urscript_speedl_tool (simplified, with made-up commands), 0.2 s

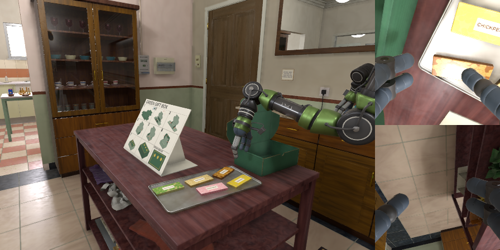R 780 231 1161, -34 92 20, -79 -16 -59, 60, tips 0 -39 145, 12 38 147, -12 38 146. L 216 321 883, 2 98 22, -62 19 -76, 50, tips 0 34 145, 12 -32 147, -12 -33 147. Base. Camera 431, 0 24 97, 100 -1 0

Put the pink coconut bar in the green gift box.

right: speedl(in_tool([0.000, 0.000, 0.000, 0.00, 0.00, 0.00]), a=5)
right: rq_move(133)
right: set_thumb([0.000, 0.000, 0.000])
right: set_index([0.000, 0.000, 0.000])
right: set_middle([0.000, 0.000, 0.000])
left: speedl(in_tool([-0.014, 0.161, -0.009, -0.15, -0.33, -0.94]), a=5)
left: rq_move(155)
left: set_thumb([0.000, 0.000, 0.000])
left: set_index([0.000, 0.000, 0.000])
left: set_middle([0.000, 0.000, 0.000])
set_base([0.000, 0.000, 0.00])
